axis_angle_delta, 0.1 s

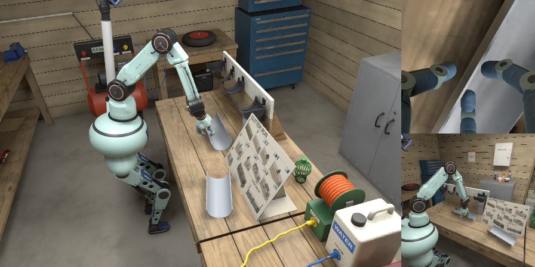R 392 -155 47, 27 24 -93, 96 -6 27, 32, tips 0 -23 147, 21 12 147, -21 12 146. Base. Camera 27 -1544 1068, 18 79 -58, 96 -27 -6

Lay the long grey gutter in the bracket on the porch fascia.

position: 0.0 0.0 0.0; gripper: 2.5; thumb: 0.0 0.5 0.0; index: -0.4 -0.2 0.0; middle: 0.4 -0.2 0.0
base: 0.0 0.0 0.0
